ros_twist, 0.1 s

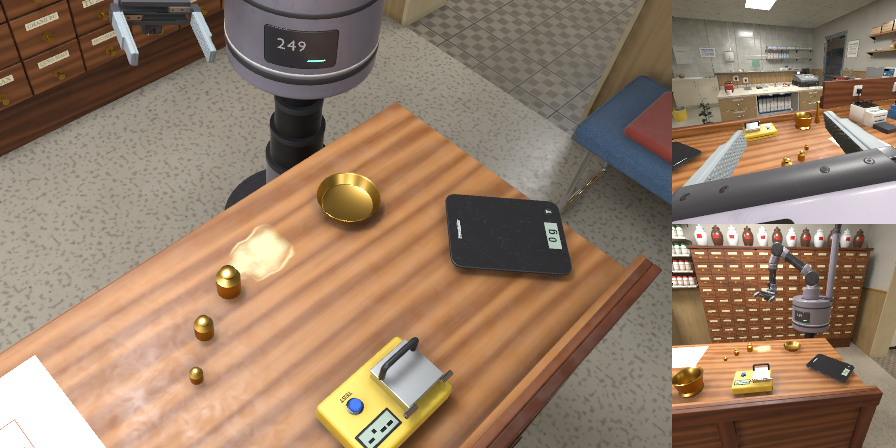R 413 -194 1160, 91 42 -7, 42 -88 21, 110. Camera 1257 15 1835, -62 6 -79, -1 100 8

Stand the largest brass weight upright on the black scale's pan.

twist: {linear: {x: -0.001, y: 0.000, z: 0.000}, angular: {x: 0.00, y: 0.00, z: 0.00}}
gripper: {position: 0.110}
